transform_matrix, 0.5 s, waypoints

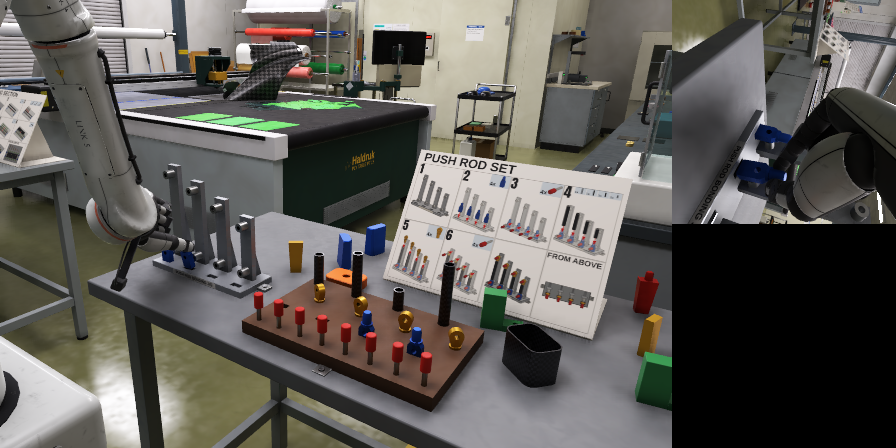R 618 291 51, 86 -2 -52, 2 100 1, 3, tips 21 48 176, 23 79 178, 9 65 89, -14 61 79, -31 59 72. Base. Camera -53 -539 462, 79 51 -33, 55 -83 2
matrix: -0.517 0.024 0.855 0.618 0.020 1.000 -0.016 0.291 -0.855 0.009 -0.518 0.051; gripper: 0.003; thumb: 0.021 0.048 0.176; index: 0.023 0.079 0.178; middle: 0.009 0.065 0.089; ring: -0.014 0.061 0.079; little: -0.031 0.059 0.072
base: 0.000 0.000 0.000

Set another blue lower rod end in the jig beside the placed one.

matrix: -0.521 0.028 0.853 0.615 0.018 1.000 -0.022 0.291 -0.853 0.004 -0.522 0.047; gripper: 0.000; thumb: 0.024 0.062 0.172; index: 0.025 0.065 0.173; little: -0.030 0.059 0.073
base: 0.000 0.000 -0.001
